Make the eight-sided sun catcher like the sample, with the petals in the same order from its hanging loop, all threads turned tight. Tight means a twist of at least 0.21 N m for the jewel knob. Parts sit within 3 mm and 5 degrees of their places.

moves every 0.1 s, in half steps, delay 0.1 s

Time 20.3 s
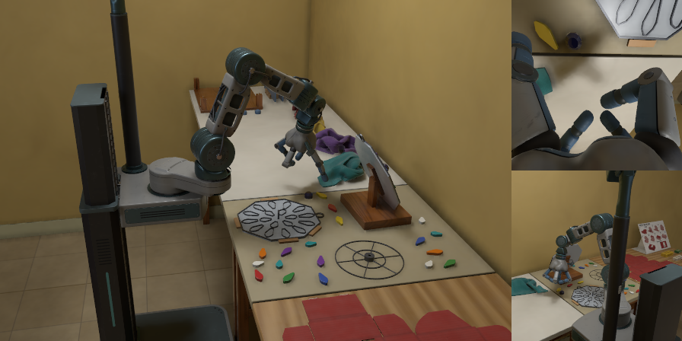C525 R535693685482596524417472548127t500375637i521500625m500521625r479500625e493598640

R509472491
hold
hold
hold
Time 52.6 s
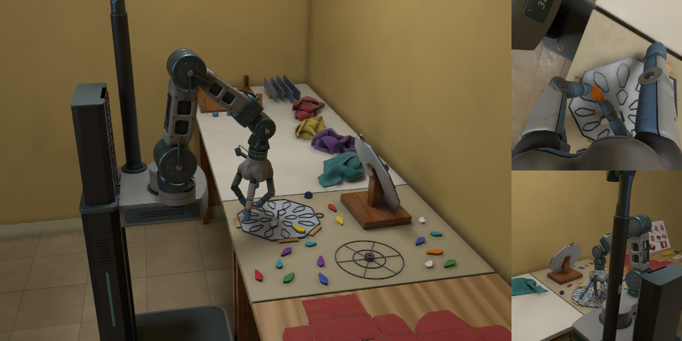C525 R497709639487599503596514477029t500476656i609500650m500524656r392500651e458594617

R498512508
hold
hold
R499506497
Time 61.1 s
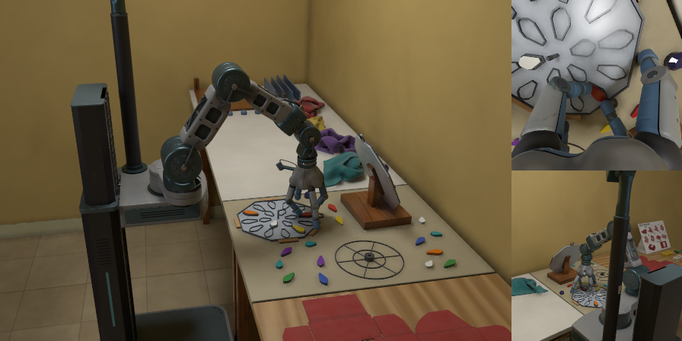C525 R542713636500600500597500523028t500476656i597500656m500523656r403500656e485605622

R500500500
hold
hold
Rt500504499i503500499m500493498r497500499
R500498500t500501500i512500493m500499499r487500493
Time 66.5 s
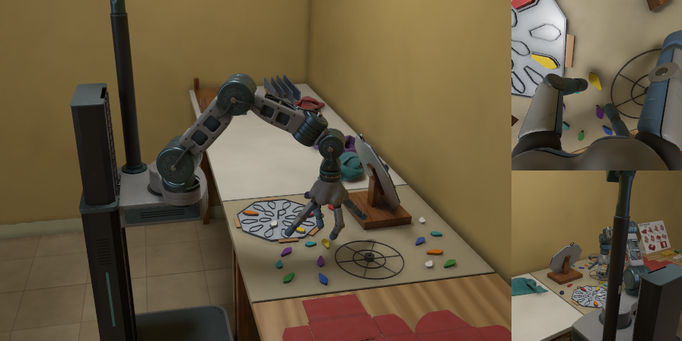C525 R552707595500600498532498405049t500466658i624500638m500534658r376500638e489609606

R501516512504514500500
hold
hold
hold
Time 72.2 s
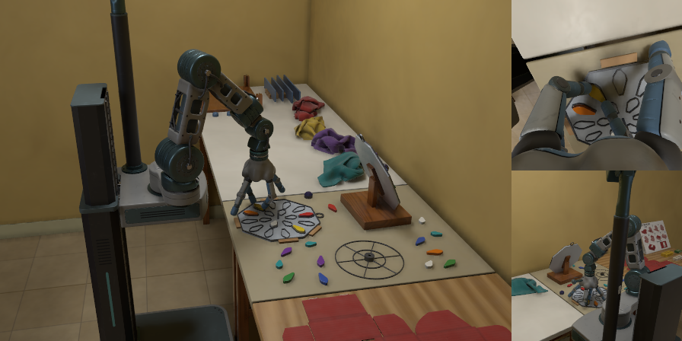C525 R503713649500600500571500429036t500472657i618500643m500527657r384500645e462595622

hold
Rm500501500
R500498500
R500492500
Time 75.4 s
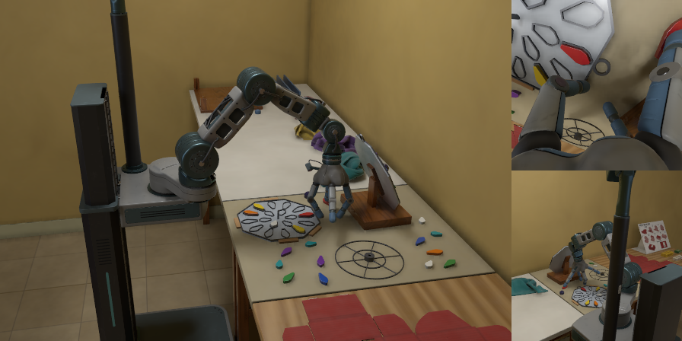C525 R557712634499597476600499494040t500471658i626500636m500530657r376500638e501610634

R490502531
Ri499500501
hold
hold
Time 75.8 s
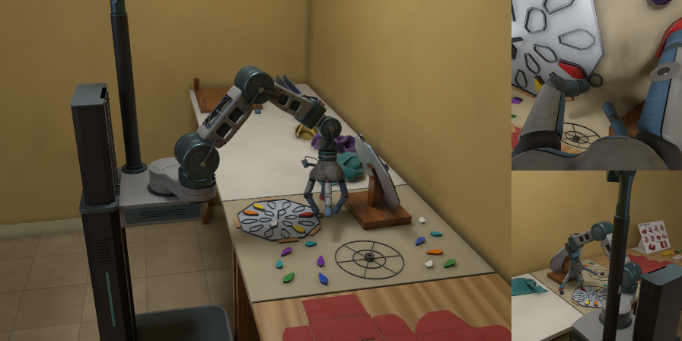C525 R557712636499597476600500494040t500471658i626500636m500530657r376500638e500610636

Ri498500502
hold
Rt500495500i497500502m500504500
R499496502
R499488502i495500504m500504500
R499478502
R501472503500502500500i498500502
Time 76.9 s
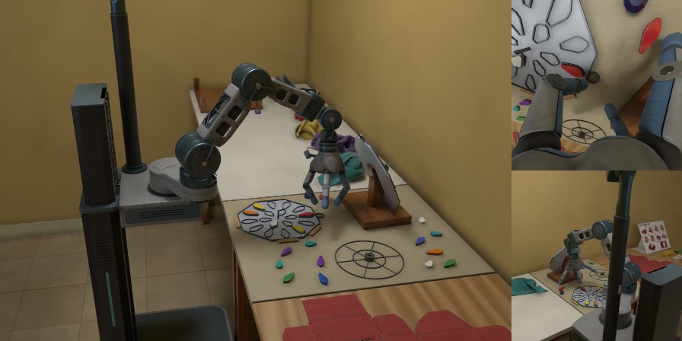C525 R557704644499598481595495468049t500466658i623500639m500534658r376500638e498608637

R504498598523594487500i501500499
R505506596524596490500e508512506
R505520580520578493500
R502534556515554497500
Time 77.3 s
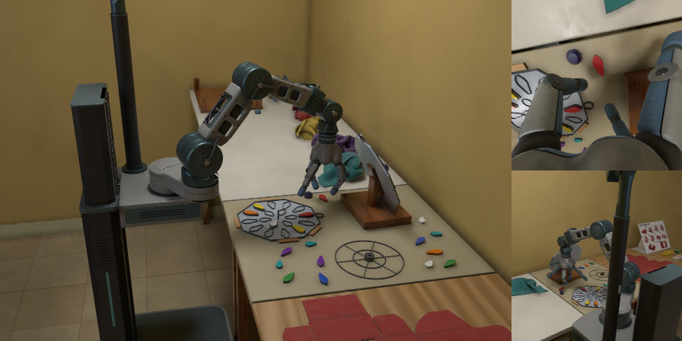C525 R558705662499600495561496421050t500466658i624500638m500534658r376500638e499610639

R502528530510528499500
R501514510504510500500
hold
hold
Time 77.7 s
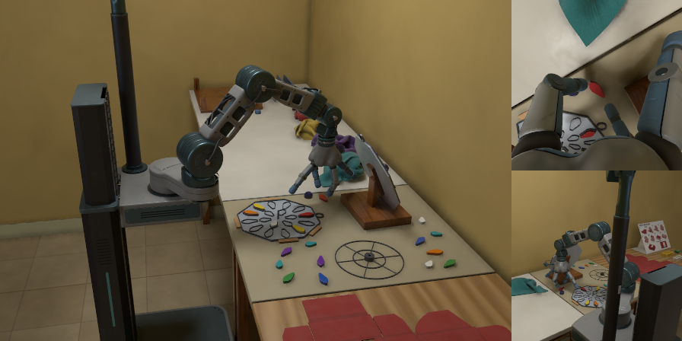C525 R558709668500600500545500411050t500466658i624500638m500534658r376500638e501611640

hold
R499520497t500506500m500495500
R500536496500498500500
R502532496t500506500m500495500
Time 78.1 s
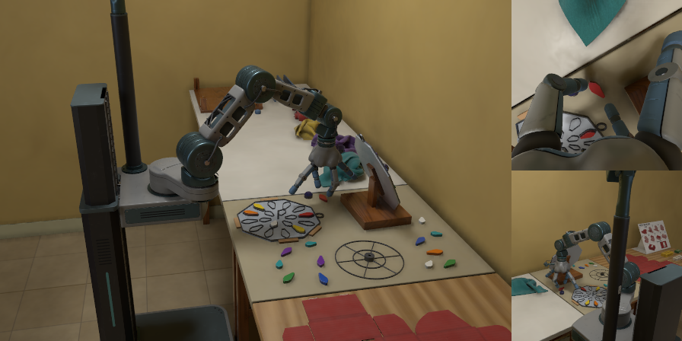C525 R558713667500600500546500411042t500470658i624500638m500531658r376500638e502612640

R503514499t500506500m500495500
Rt500506500m500495500
R500502500t500506500m500495500
Rt500507499m500500499
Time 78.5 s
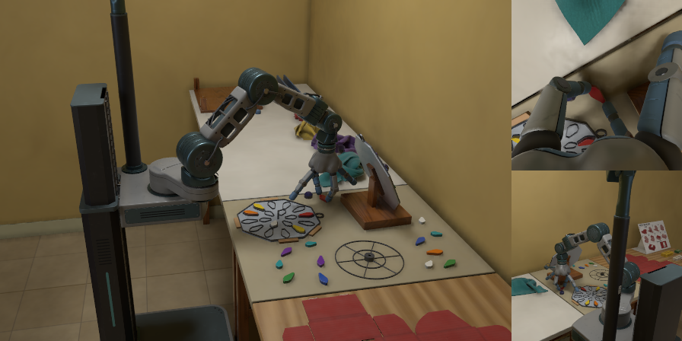C525 R558715667500600500546500411034t500475658i624500638m500528658r376500638e503613640

Rt500507499m500500499
Rt500507499
Rt500501499m500498499
Rt500503498i499500501m500494498r502500502
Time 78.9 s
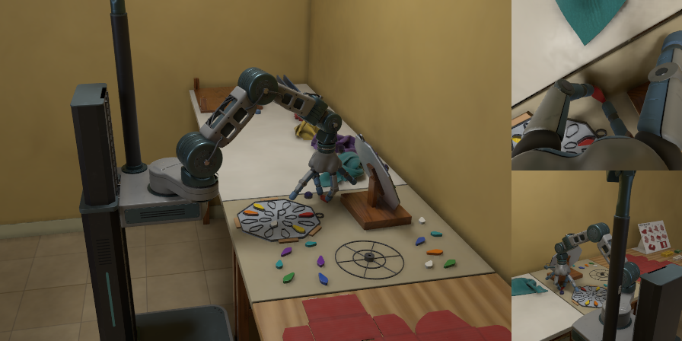C525 R558715667500600500546500411028t500480657i624500638m500527657r376500638e502613640

R501502498t500506497i495500505m500489496r505500504
R500500500i493500506r507500506
R496484498500498500500i493500506r507500505
R491460495500494500500i493500505r507500505
R467446480499480502500i493500505r507500505
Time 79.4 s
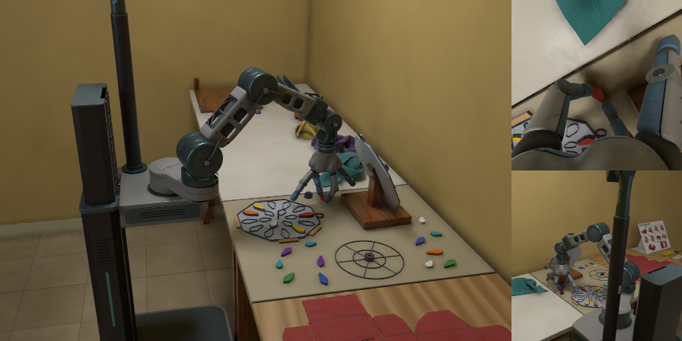C525 R558712667500600500547500412028t500480657i617500644m500527657r383500644e501611639

R432452457500456504500i493500505r507500505
R404468437501438507500i493500505r507500504
R389486427501430507500i493500505r507500504
R385498427500428509500i493500504r506500504
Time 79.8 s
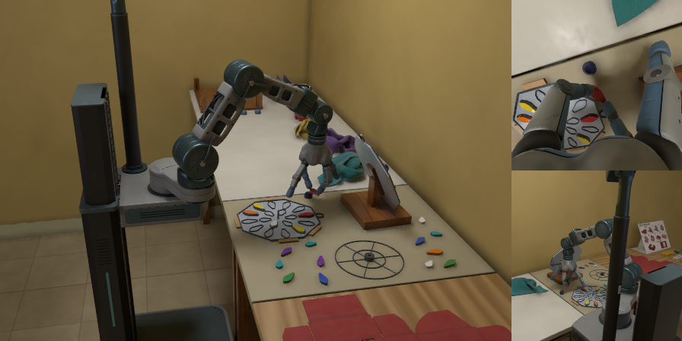C525 R543704657497600500573502432028t500480657i609500650m500527657r392500649e486602630

R384500429501426510500i497500502
R384500429503426511500r504500503
R385500427503426511500i498500501r506500503
R385502427504426509500i499500500r506500503
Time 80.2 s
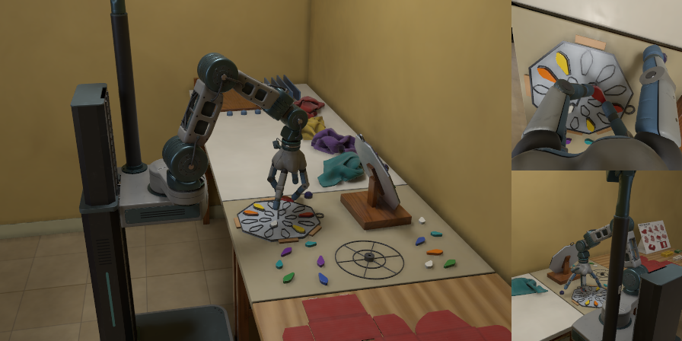C525 R516704640492600498599508485028t500480657i605500653m500527657r398500653e467596620

R387506428506428510500
R403520439506440510500i498500501
R435538460502460508500i496500502
R467540480502478505500
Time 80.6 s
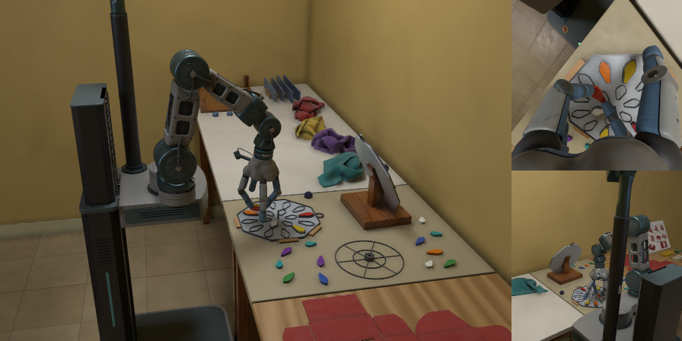C525 R498707629488599498596512525028t500480657i603500654m500527657r402500655e455594615

R489522492
Ri498500501
hold
hold
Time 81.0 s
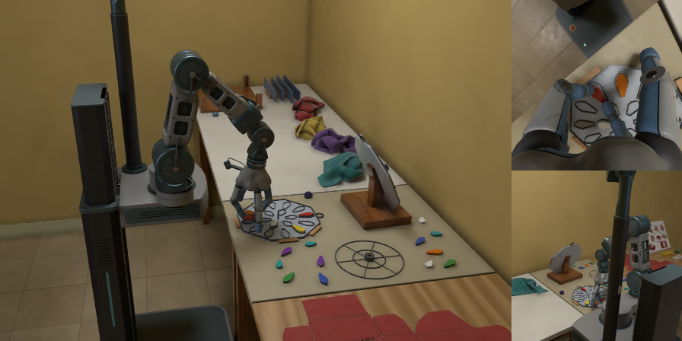C525 R495711627486599498594514531028t500480657i599500655m500527657r402500655e456594615

R497498501
R494498499
R495504497
R501510498e501508503
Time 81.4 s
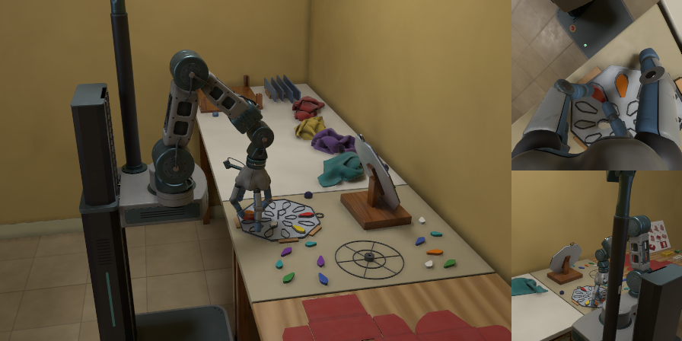C525 R495711627486599498594514530028t500480657i599500655m500527657r402500655e455594615

R504510500e501508503
R502506501499500497500e501504503
R504504502502500492500
R502504501503502486500
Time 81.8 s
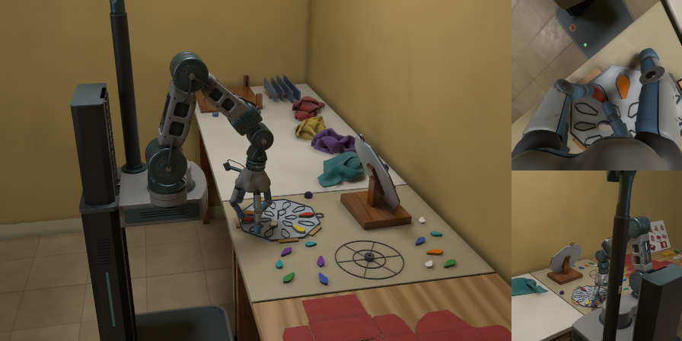C525 R496713627488599498594512531028t500480657i599500655m500527657r402500655e455595615

R496504500503502481500
R494504499503500481500
hold
hold
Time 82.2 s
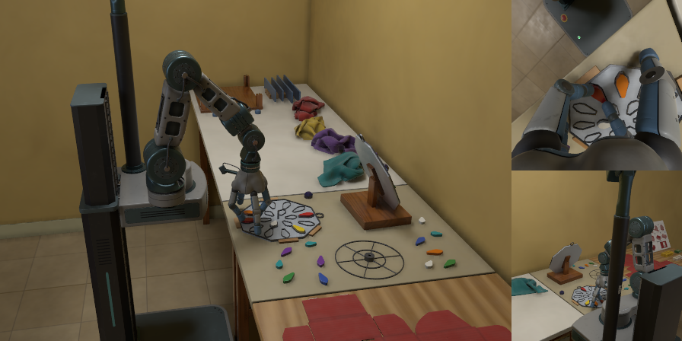C525 R495713627499600500595501530028t500480657i599500655m500527657r402500655e449594614

hold
hold
R500500500t500506497i499500500
Rt500503498i506500497m500492497r494500497
Rt500498499i515500491m500496499r482500490
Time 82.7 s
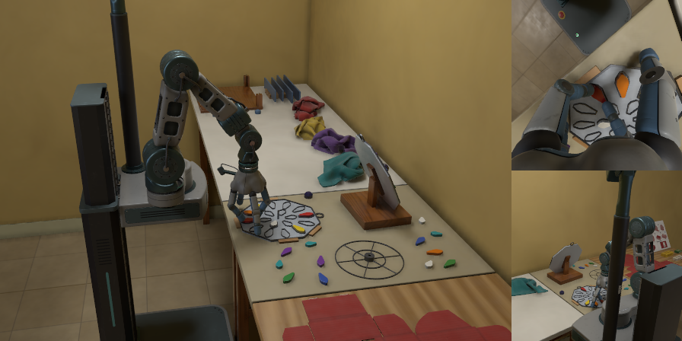C525 R495713627499600500595501530028t500480657i599500655m500527657r401500655e449594614

Rt500494500i515500491m500499500r481500488
Rt500494501i514500490r483500488
Rt500495501i514500489
Rt500498500r493500494
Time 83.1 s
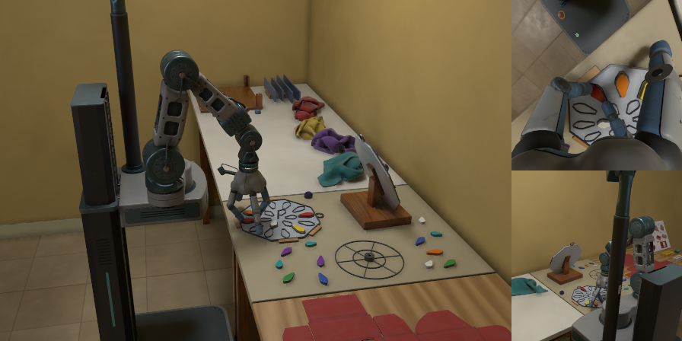C525 R495713627499600500595501530033t500474657i615500645m500526657r382500643e449594614

Rm500500501r495500496e492504502
R500498500
R498492499m500501501
R500482500
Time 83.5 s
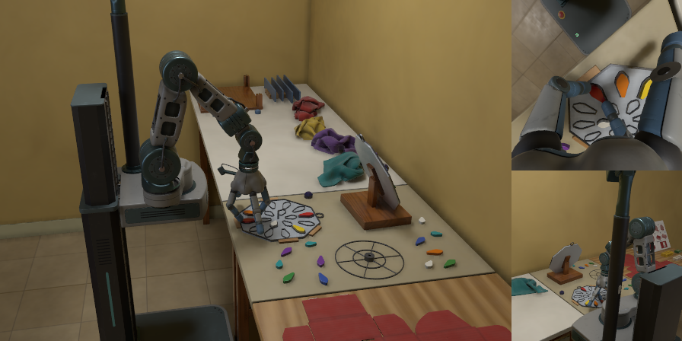C525 R495713627499600500595501530034t500473657i624500638m500527658r376500638e448595614

R503458499
R505432498m500500499
R516402495
R524386493500500500500
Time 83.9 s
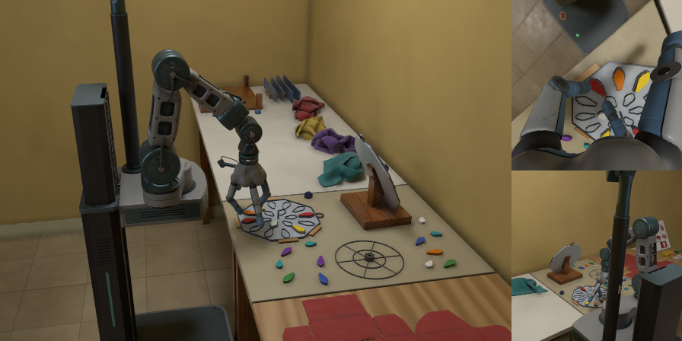C525 R496702626500600500595500530034t500473657i624500638m500527658r376500638e439593612

R523396494
R519420494
R513456498
hold
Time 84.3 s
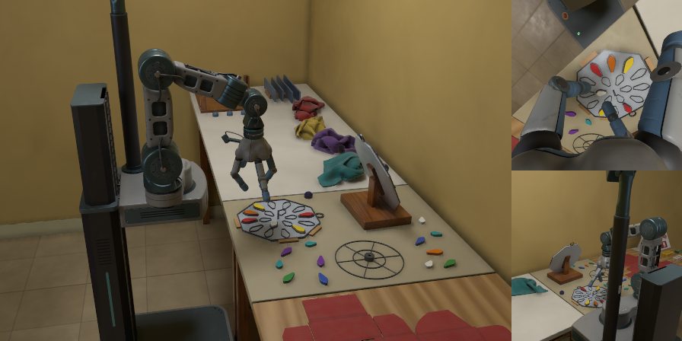C525 R500682625500600500595500530034t500473657i624500638m500527657r376500638e434592610

hold
R500500500
hold
B496500500
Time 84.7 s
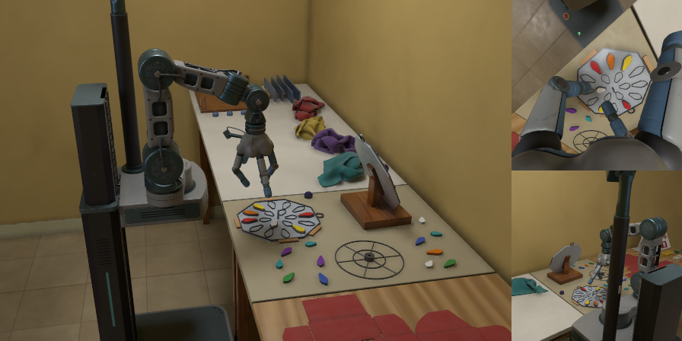C525 R500682625500600500595500530034t500473657i624500638m500527657r376500638e434592610

B484500500
B468500500
B457500500
B454500501
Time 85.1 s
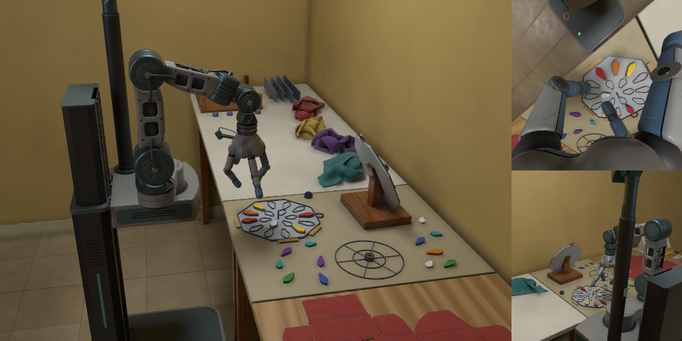C525 R488682623500600500595500530034t500473657i624500638m500527657r376500638e423592608

B460500501
B472500500
hold
B499500496
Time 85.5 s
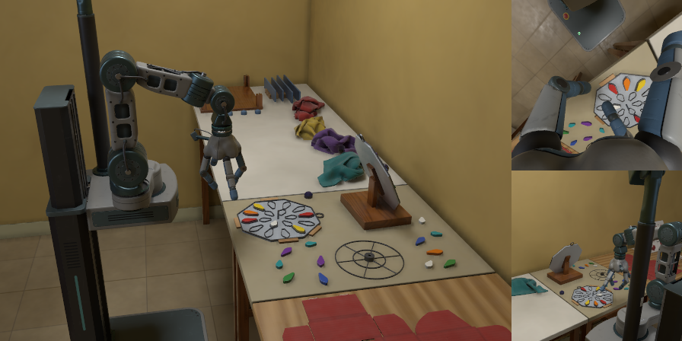C525 R476682620500600500595500530034t500473657i624500638m500527657r376500638e410592605

B501500490
B500500482
B500500475
B500500469
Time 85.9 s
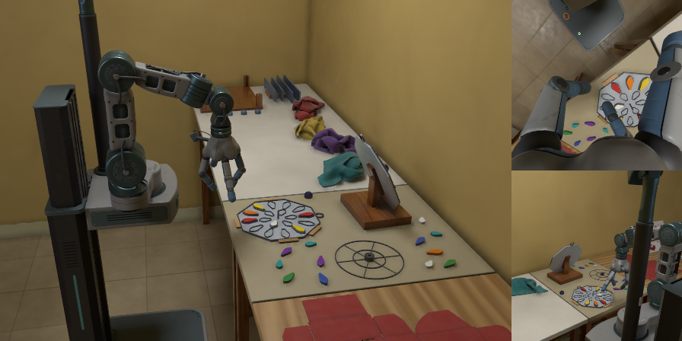C525 R475682617500600500597500526034t500473657i624500638m500527657r376500638e409592604

B500500463
R498500499 B500500457
B500500451
R501500498 B500500445
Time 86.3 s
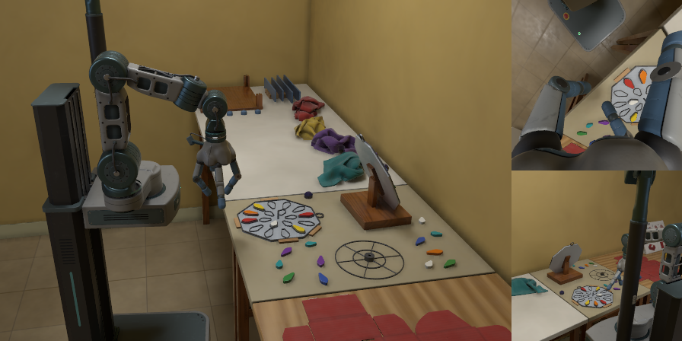C525 R471682606500600500599500513034t500473657i624500638m500527657r376500638e404592603

B500500441
B500500436
B500500432
B500500428
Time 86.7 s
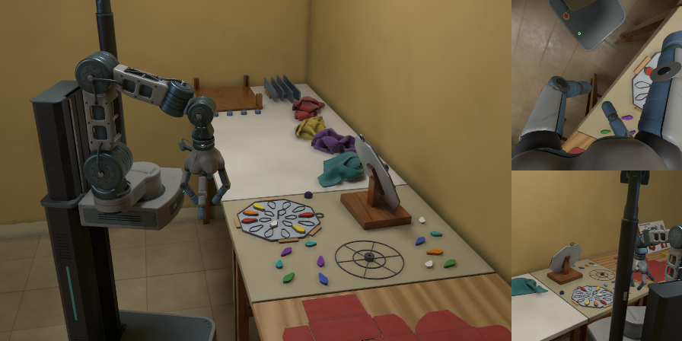C525 R463682592500600500600500494034t500473657i624500638m500527657r376500638e396592602

B500500425
B500500422
B500500419
B500500417
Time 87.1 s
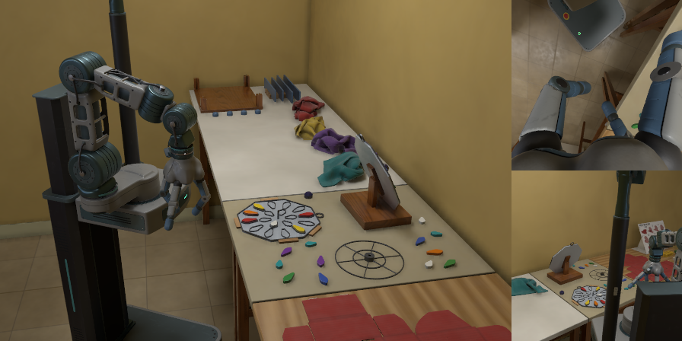C525 R447682575500600500595500468034t500473657i624500638m500527657r376500638e386592602

B500500416
B500500416
B500500416
B500500416
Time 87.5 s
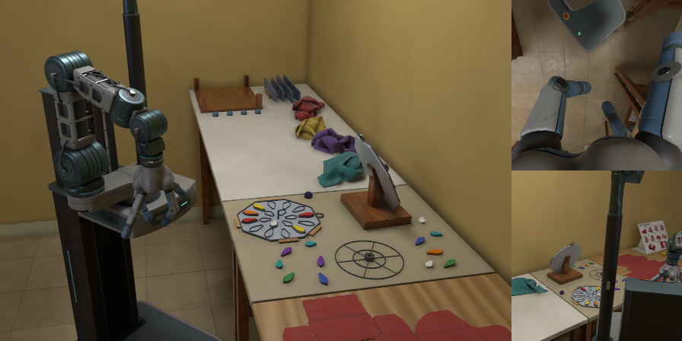C525 R430682565500600500585500448034t500473657i624500638m500527657r376500638e376592606

B500500416
B500500418
B500500421
B500500424
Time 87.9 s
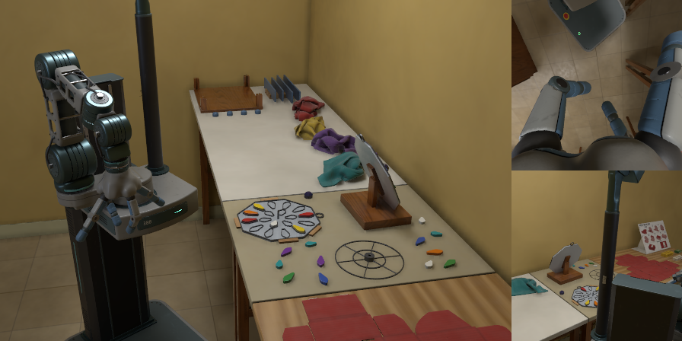C525 R407682558500600500567500426034t500473657i624500638m500527657r376500638e367592611

B500500427
B500500430
B500500435
B500500440
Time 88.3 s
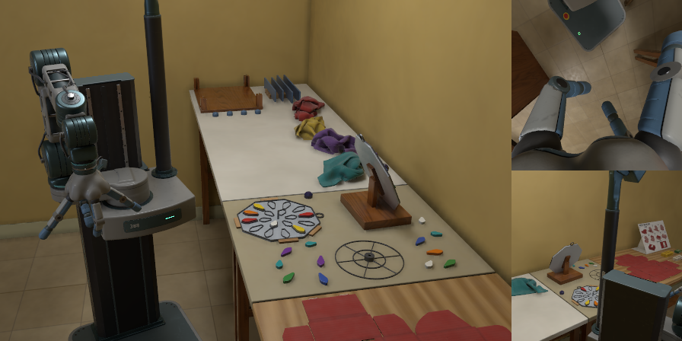C525 R389682557500600500551500414034t500473657i624500638m500527657r376500638e360592618

B500500445
B500500450
B500500455
B500500462
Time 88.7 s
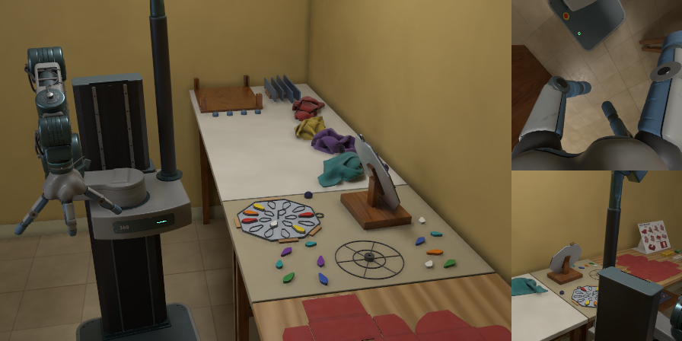C525 R376682559500600500537500407034t500473657i624500638m500527657r376500638e357592623

B500500468
B500500475
B500500481
R502500501 B500500488
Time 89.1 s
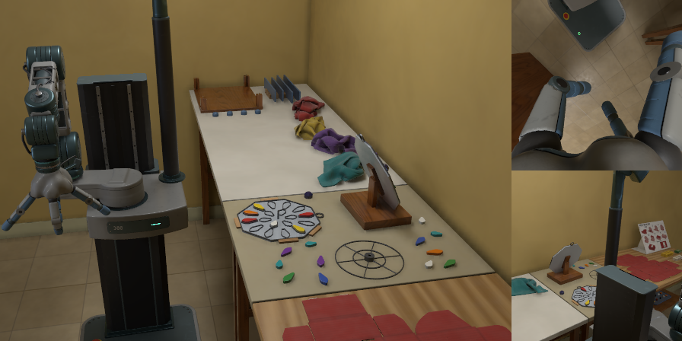C525 R370682560500600500531500405034t500473657i624500638m500527657r376500638e355592626

B500500494
B504500499
B513500501
B525500501
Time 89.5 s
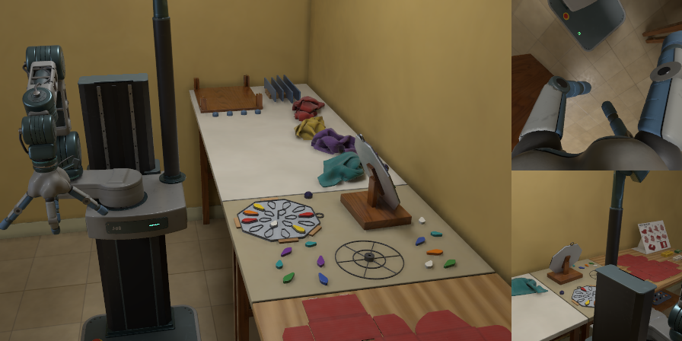C525 R371682557500600500530500405034t500473657i624500638m500527657r376500638e355592624

B535500501
B544500501
R501500498 B552500500
B558500500
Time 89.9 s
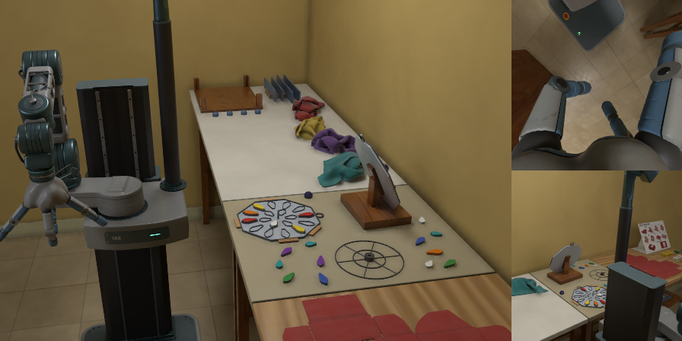C525 R374682540500600500530500405034t500473657i624500638m500527657r376500638e359592606

B563500500
B566500501
B566500501
B565500500
